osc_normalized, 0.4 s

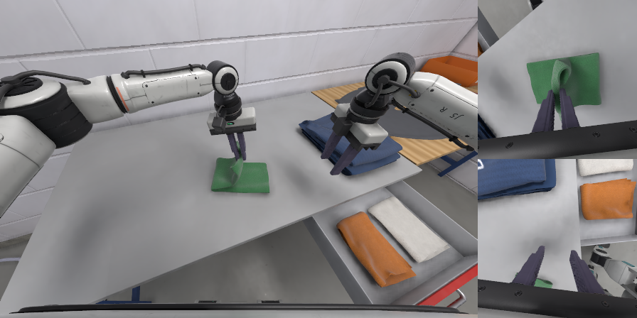R 469 -283 952, 0 0 -100, -100 -9 0, 54. L 521 -6 928, -1 -18 -98, 5 98 -18, 12. Base. Head 0 48. Camera 149 0 1326, 67 0 -74, 0 -100 0

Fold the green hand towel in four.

[0.001, -0.015, 0.000, -0.001, 0.000, -0.031, 0.16, -0.013, -0.227, -0.216, 0.021, 0.006, 0.001, 0.90, 0.000, 0.000, 0.000, 0.000, 0.000]
